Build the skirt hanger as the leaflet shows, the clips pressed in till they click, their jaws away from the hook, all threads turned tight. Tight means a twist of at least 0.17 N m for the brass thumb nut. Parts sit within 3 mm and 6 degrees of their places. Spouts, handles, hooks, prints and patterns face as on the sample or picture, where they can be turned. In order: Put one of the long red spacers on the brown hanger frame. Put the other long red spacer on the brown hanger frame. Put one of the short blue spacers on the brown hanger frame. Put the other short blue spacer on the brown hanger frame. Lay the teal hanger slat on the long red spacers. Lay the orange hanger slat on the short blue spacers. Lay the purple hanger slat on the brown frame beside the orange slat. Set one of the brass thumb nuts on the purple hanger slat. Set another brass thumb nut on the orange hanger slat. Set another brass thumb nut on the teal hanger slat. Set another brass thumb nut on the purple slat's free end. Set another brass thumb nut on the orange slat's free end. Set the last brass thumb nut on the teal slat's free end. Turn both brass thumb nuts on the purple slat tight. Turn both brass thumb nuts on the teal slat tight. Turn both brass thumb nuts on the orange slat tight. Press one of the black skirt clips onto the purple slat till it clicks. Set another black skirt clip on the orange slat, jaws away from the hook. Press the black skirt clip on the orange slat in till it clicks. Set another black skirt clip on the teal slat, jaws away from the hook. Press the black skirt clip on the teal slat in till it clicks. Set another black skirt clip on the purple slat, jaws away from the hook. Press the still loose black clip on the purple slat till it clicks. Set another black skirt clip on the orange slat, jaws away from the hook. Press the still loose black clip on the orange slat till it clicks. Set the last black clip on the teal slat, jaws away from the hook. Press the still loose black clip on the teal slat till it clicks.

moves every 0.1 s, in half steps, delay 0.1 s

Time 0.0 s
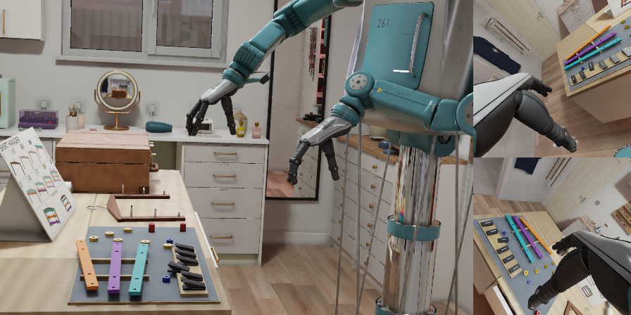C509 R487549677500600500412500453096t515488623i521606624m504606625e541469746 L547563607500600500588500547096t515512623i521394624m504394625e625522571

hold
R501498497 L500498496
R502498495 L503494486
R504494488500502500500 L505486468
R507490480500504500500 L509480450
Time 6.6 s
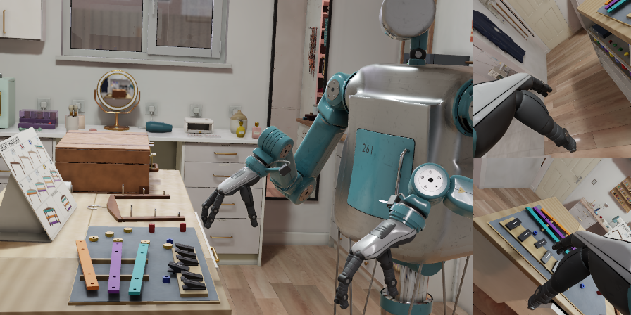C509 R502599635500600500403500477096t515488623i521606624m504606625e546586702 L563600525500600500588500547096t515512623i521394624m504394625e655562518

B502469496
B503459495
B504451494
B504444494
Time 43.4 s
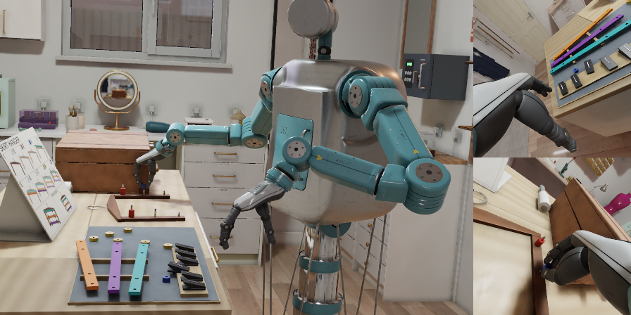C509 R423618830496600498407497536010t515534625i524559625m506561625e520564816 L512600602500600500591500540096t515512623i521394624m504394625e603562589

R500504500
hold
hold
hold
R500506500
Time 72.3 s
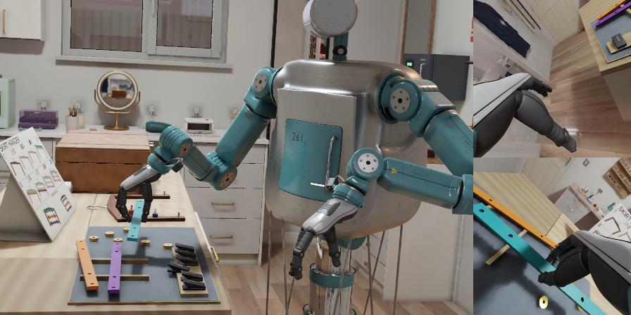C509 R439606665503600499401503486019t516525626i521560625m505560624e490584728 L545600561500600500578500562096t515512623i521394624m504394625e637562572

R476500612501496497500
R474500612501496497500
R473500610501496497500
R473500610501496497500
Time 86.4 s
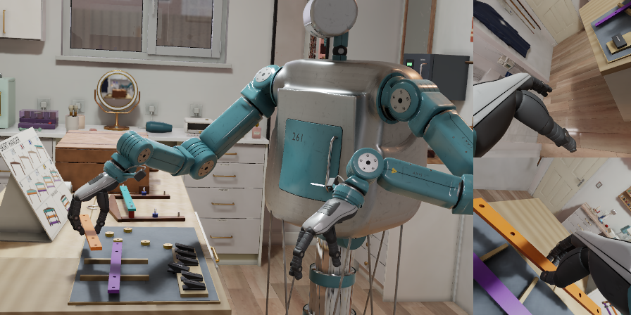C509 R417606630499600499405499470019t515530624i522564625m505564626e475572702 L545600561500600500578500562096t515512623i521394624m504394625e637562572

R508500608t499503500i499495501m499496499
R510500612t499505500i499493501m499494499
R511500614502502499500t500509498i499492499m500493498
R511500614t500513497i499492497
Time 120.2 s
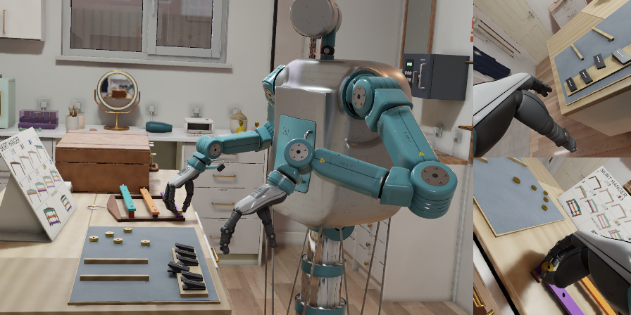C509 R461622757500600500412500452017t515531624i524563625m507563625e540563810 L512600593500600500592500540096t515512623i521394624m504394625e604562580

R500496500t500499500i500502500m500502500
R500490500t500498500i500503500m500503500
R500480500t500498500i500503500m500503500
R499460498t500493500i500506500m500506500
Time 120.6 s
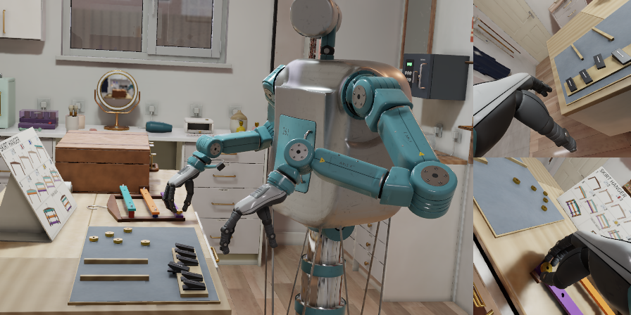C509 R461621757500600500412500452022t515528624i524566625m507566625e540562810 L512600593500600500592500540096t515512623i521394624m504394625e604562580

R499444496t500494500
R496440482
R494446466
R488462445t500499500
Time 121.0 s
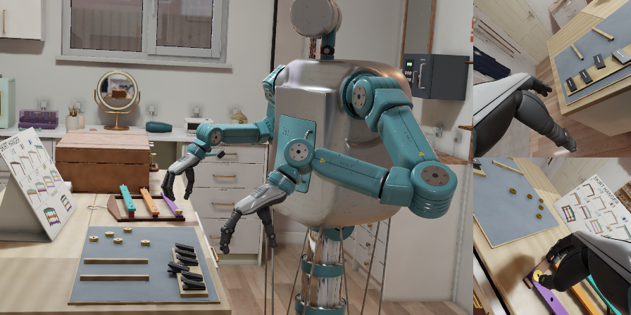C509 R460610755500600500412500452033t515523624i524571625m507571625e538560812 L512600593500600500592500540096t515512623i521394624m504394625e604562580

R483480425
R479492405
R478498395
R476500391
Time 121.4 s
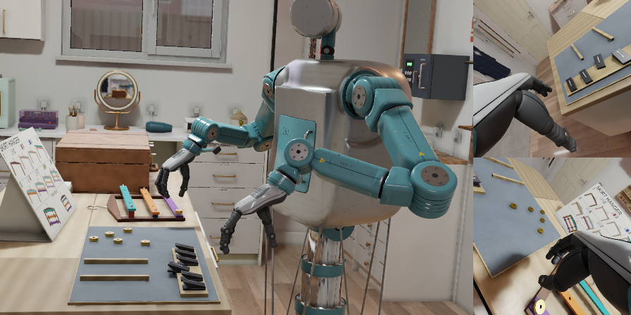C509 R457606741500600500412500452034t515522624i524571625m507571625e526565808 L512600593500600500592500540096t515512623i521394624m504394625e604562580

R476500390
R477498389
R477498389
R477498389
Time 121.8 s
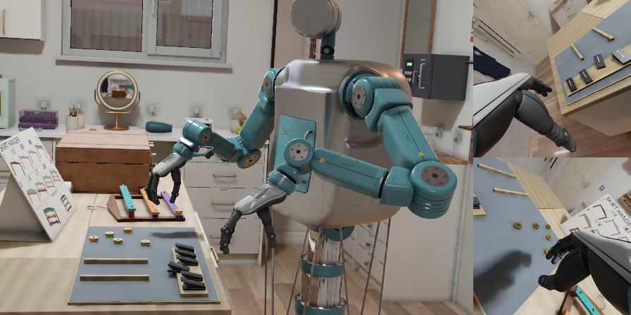C509 R452606715500600501412500452034t515522624i524571625m507571625e511577790 L512600593500600500592500540096t515512623i521394624m504394625e604562580

R476498390
R476498391
R478500397
R483508415
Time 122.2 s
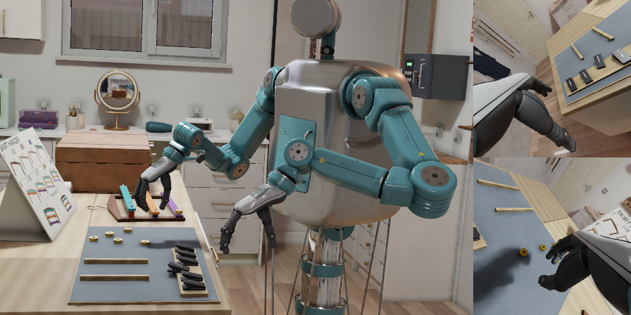C509 R447606692500600500412500452034t515522624i524571625m507571625e501583767 L512600593500600500592500540096t515512623i521394624m504394625e604562580

R485516433
R490532457
R495542476
R499540492
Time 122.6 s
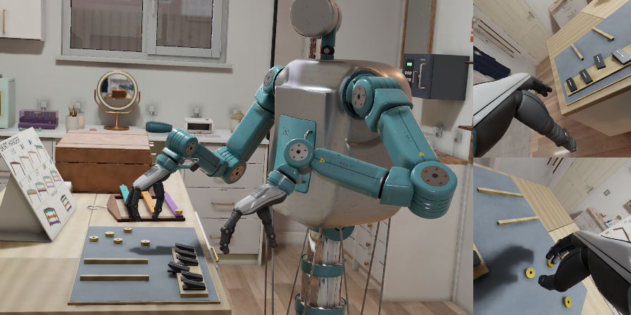C509 R444609680500600500412500452034t515522624i524571625m507571625e498584754 L512600593500600500592500540096t515512623i521394624m504394625e604562580

R499528498
R500514500
hold
hold
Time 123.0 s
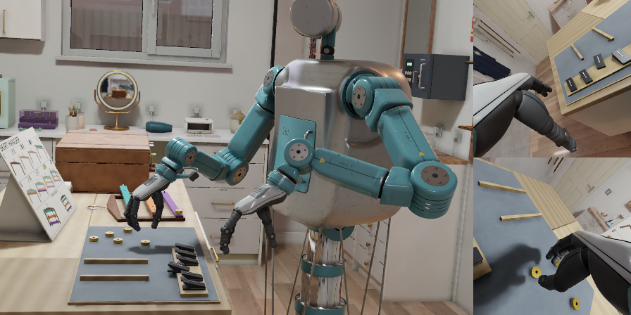C509 R444615679500600500412500452034t515522624i524571625m507571625e500585753 L512600593500600500592500540096t515512623i521394624m504394625e604562580

R500506500
R502516499
R503528497
R503534497
R503532497
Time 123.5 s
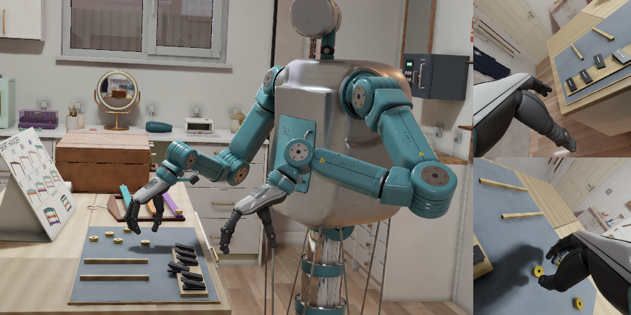C509 R445618679500600500412500452034t515522624i524571625m507571625e501586753 L512600593500600500592500540096t515512623i521394624m504394625e604562580

R501528497
R500524500
R500520500
hold
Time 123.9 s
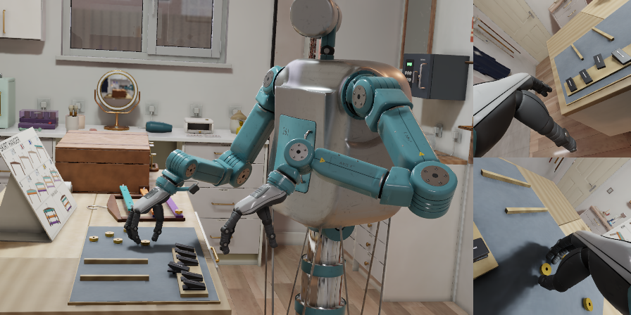C509 R445625678500600500412500452034t515522624i524571625m507571625e502587753 L512600593500600500592500540096t515512623i521394624m504394625e604562580

hold
hold
Rt500505500i500495500m500495500
Rt500511500i500490500m500489500
Rt500511500i500489500m500489500
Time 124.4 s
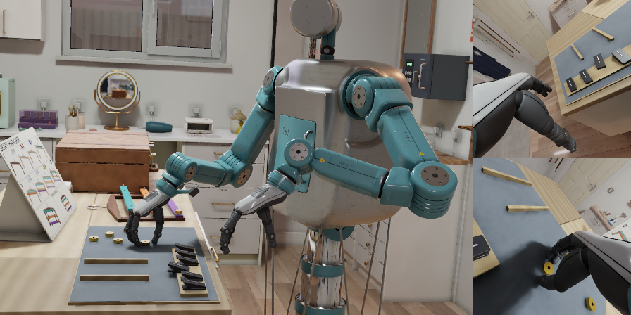C509 R445626678500600500412500452034t515522624i524571625m507571625e503587753 L512600593500600500592500540096t515512623i521394624m504394625e604562580

Rt500503500i499499500m500499500
Rt501506498i499500499m499499498
Rt501511496i499498498m499496497
R500496500i499496499
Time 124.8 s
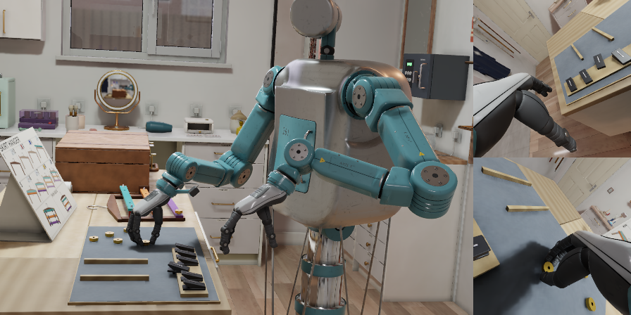C509 R445626678500600500412500452020t515529624i524564625m507565625e503587753 L512600593500600500592500540096t515512623i521394624m504394625e604562580

R500488500t501510497i499494499m500494498
R500474500t500505499i500496500m500496499
R500460500
R500458500
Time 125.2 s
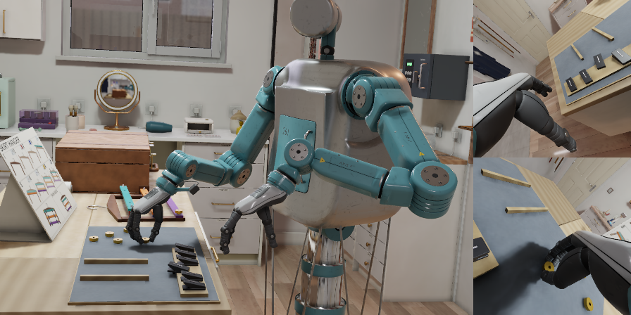C509 R445623678500600500412500452017t515531623i523563625m506564625e502587753 L512600593500600500592500540096t515512623i521394624m504394625e604562580

R500466500t500507499m500495499
R500480500
hold
R498498501t500509498i499496499m500495498
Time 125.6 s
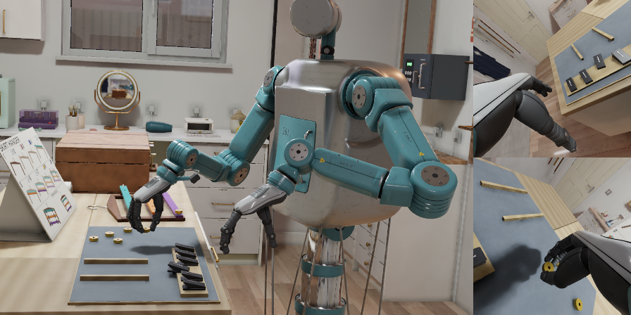C509 R445616678500600500412500452018t515530624i524563625m506564625e500586753 L512600593500600500592500540096t515512623i521394624m504394625e604562580

hold
R500500500
hold
hold
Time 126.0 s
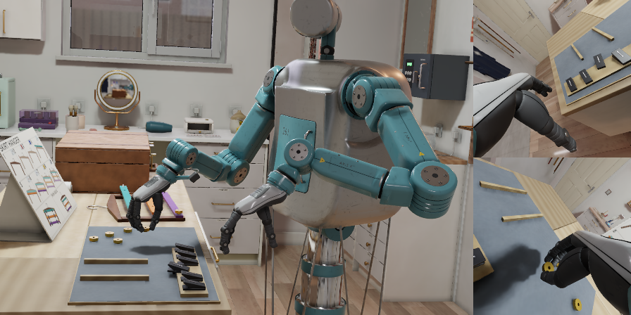C509 R445616678500600500412500452017t515531624i524562625m507564625e500586753 L512600593500600500592500540096t515512623i521394624m504394625e604562580

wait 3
R502492499
R500480500
R500464504
R499456513
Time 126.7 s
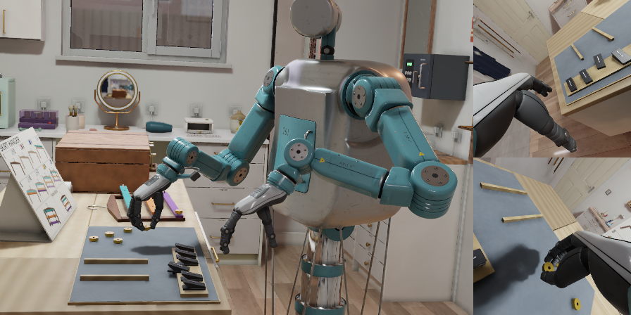C509 R445615678500600500412500452017t515530624i524562625m507564625e500585752 L512600593500600500592500540096t515512623i521394624m504394625e604562580

R499460530
R497470550
R498484575
R497494593
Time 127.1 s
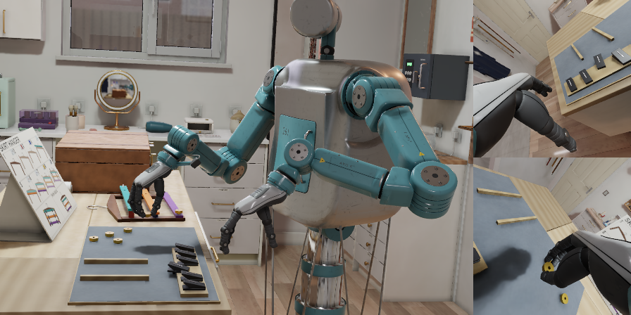C509 R445606684499600500412499452017t515530624i524562625m507564625e498584757 L512600593500600500592500540096t515512623i521394624m504394625e604562580

R496500604e517484596
R496500608
R497500610
R497500610
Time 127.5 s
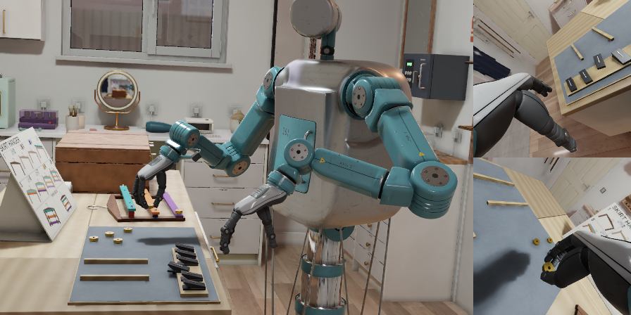C509 R444606705499600500412499452017t514530624i524562625m507564625e502581776 L512600593500600500592500540096t515512623i521394624m504394625e604562580

R497502610t501510497i499496499m500494498
R497500610t502512497i499495499m500493498
R495500611t502513496i499495498
R495500607
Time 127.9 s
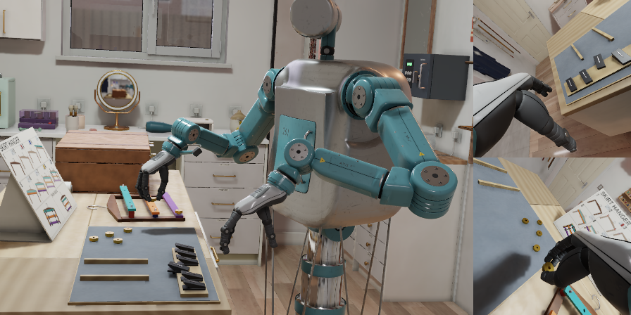C509 R443606728499600500412499452017t515531624i523562625m507564625e510573795 L512600593500600500592500540096t515512623i521394624m504394625e604562579

R497500593
R497502578m499492497
R498514556
R499524537
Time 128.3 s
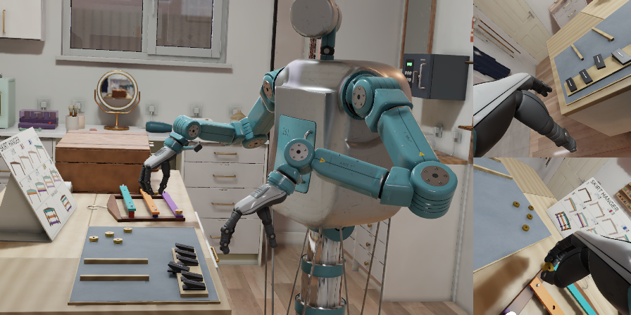C509 R443606746500600500412499452017t515531624i523562625m507564626e518562808 L512600593500600500592500540096t515512623i521394624m504394625e604562579

R498526518t501508498i500497499m500494498
R500522506
R500514500t500508498
hold
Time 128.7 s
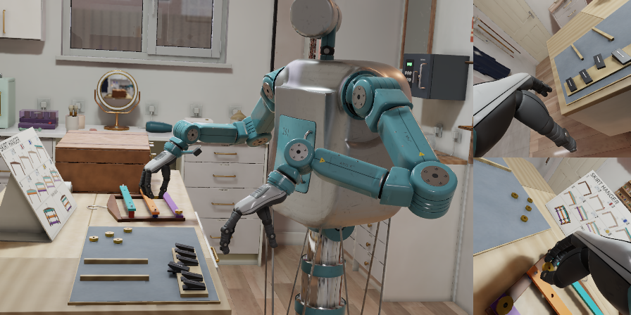C509 R442610753500600500412500452017t515531624i524562625m507564626e521562809 L512600593500600500592500540096t515512623i521394624m504394625e604562580

R500500500
hold
hold
R502506499502500499500
R501512497503500501500
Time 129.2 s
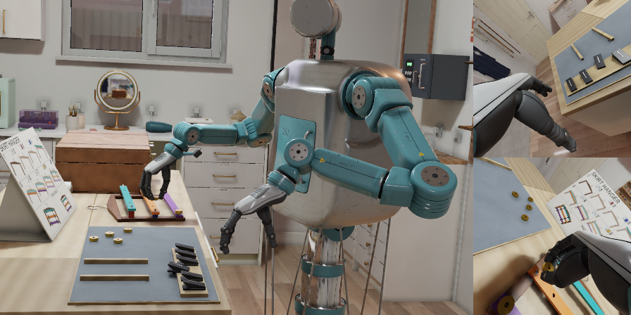C509 R442611753500600500412500452017t515531624i524562625m507564626e521562809 L512600593500600500592500540096t515512623i521394624m504394625e604562580

R501520497503500503500
R503524497503500503500
R503522497503500501500
R501514497
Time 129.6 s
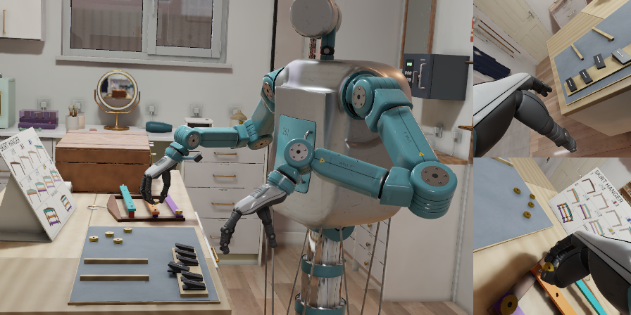C509 R443615752498600502412500452017t515531624i524562625m507564626e522564808 L512600593500600500592500540096t515512623i521394624m504394625e604562580

R499510498
R500510500
R500510500
R500508500
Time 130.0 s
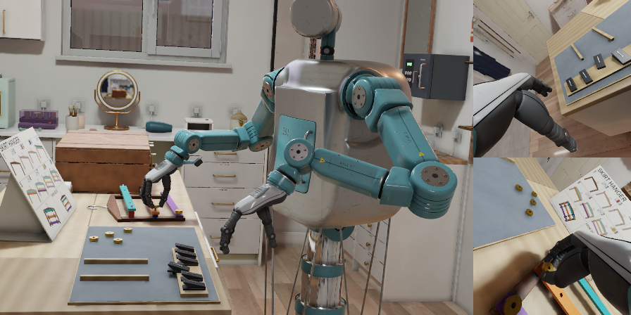C509 R443617752498600503412500452017t515531624i524562625m507564626e522565807 L512600593500600500592500540096t515512623i521394624m504394625e604562580

R500504500
hold
hold
hold
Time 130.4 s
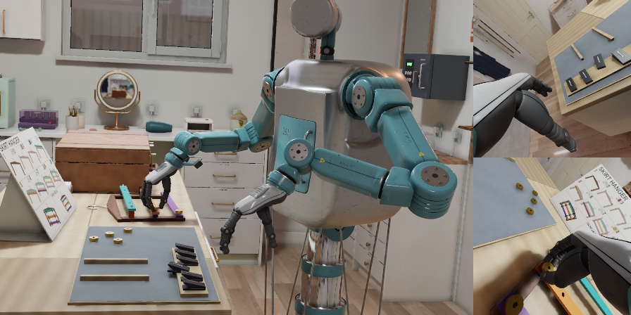C509 R443619752498600503412500452017t515531624i524562625m507564626e522566807 L512600593500600500592500540096t515512623i521394624m504394625e604562580

hold
Rt501507498i499498500m500495498
R500502500t500502500i500499500m500498500
Rt500499500i500501500m500501500
R500498500t500499500m500501500
R500488500t500499500i500502500m500502500
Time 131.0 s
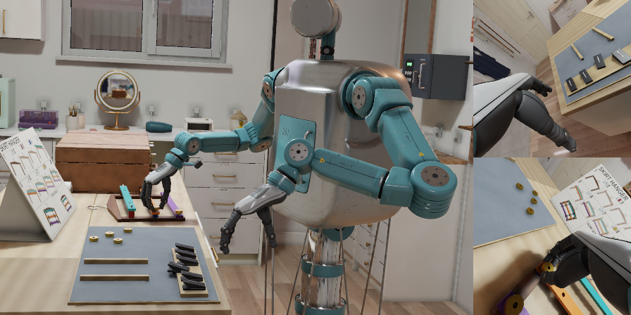C509 R443619752498600503412500452019t515529625i524563625m507564626e522566806 L512600593500600500592500540096t515512623i521394624m504394625e604562580

R500478500t500498500i500503500m500503500
R499462496t500494500i500506500m500506500
R498450488t500493499i500506500m500506499
R493448471t500495500i500505501
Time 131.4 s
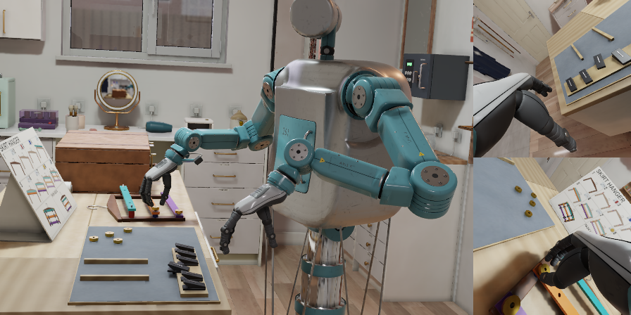C509 R443614752498600503412500452025t515527625i524566625m507568626e521564807 L512600593500600500592500540096t515512623i521394624m504394625e604562580

R488458451
R481476428i500502500e450530457
R477492410
R474498397497500499500
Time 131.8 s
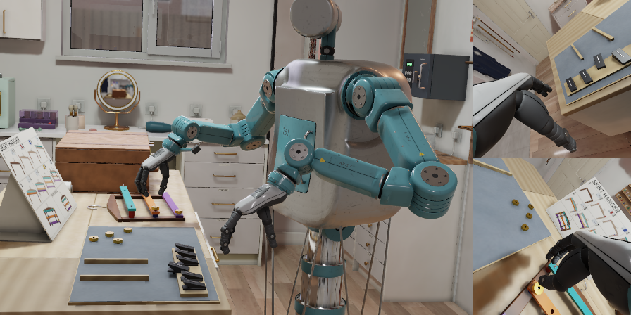C509 R441606742498600503412500452035t515522625i524571626m507572625e514566804 L512600593500600500592500540096t515512623i521394624m504394625e604562580

R474500390m499500500
R473500388
R473498388
R473498388497500499500
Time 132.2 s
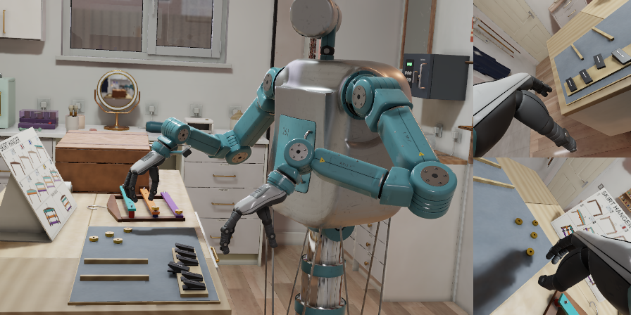C509 R435606720499600502412500452035t515522625i524572625m506572625e501575786 L512600593500600500592500540096t515512623i521394624m504394625e604562580

R473500388
R474500392
R476500396498500501500
R480506412
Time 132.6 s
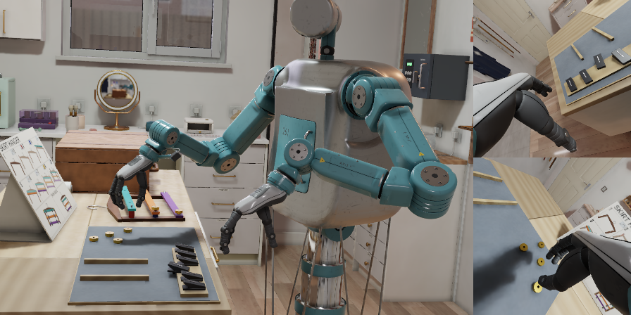C509 R430606697500600501412501452035t515522625i524572625m506572625e492579764 L512600593500600500592500540096t515512623i521394624m504394625e604562580

R484516429498500501500
R489530455
R493542475
R496540491498500501500
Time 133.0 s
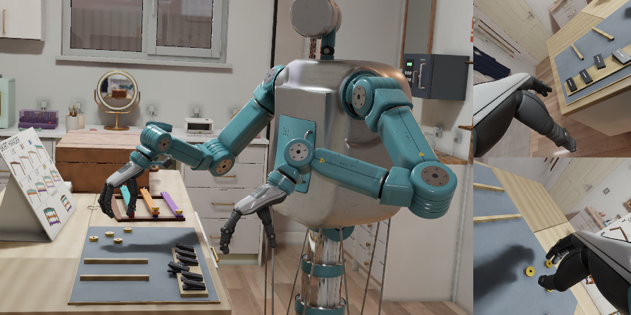C509 R426608682500600501412501452035t515522625i524572625m506572625e489578751 L512600593500600500592500540096t515512623i521394624m504394625e604562580

R499530498
hold
R502506499
hold
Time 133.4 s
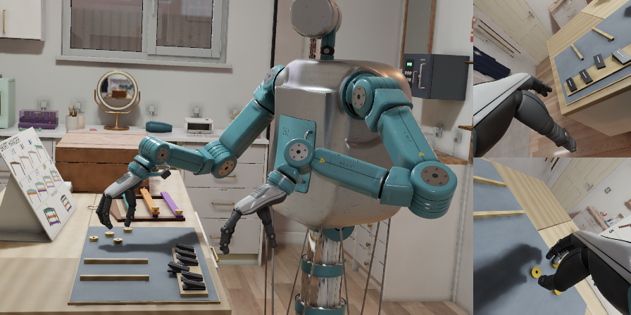C509 R426615680500600500412500452035t515522625i524572625m506572625e490579750 L512600593500600500592500540096t515512623i521394624m504394625e604562580

R500500500
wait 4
R498500501
hold
hold
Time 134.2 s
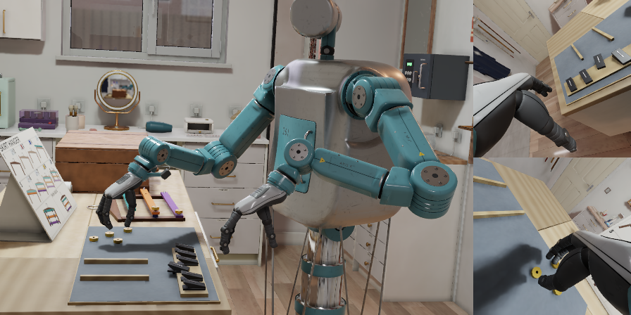C509 R426615680500600500412500452035t515522625i524572625m506572625e490579750 L512600593500600500592500540096t515512623i521394624m504394625e604562580

hold
R502506499
R504514499
R503526497
R503534497
